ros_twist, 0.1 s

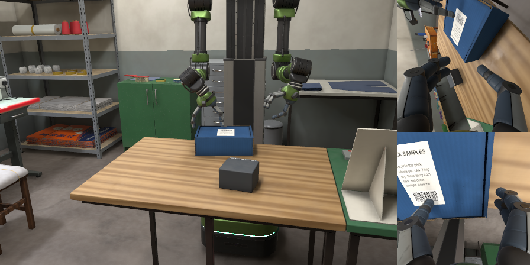R 488 -103 911, 0 3 -100, 14 -99 -3, 115, tips 0 -66 146, 12 66 146, -12 66 147. L 464 181 978, 44 -69 -57, -31 49 -82, 50, tips 0 34 146, 12 -33 147, -12 -33 147. Base. Camera 1974 222 1344, -93 -23 -30, -23 97 -2

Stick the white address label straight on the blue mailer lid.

right_twist: {linear: {x: 0.022, y: -0.033, z: -0.105}, angular: {x: 0.71, y: 0.02, z: -0.01}}
right_gripper: {position: 0.116}
right_thumb: {thumb_x: 0.000, thumb_y: 0.000, thumb_z: 0.000}
right_index: {index_x: 0.000, index_y: 0.000, index_z: 0.000}
right_middle: {middle_x: 0.000, middle_y: 0.000, middle_z: 0.000}
left_twist: {linear: {x: 0.000, y: 0.000, z: 0.000}, angular: {x: 0.00, y: 0.00, z: 0.00}}
left_gripper: {position: 0.050}
left_thumb: {thumb_x: 0.000, thumb_y: 0.000, thumb_z: 0.000}
left_index: {index_x: 0.000, index_y: 0.000, index_z: 0.000}
left_middle: {middle_x: 0.000, middle_y: 0.000, middle_z: 0.000}
cmd_vel: {linear: {x: 0.000, y: 0.000}, angular: {z: 0.00}}
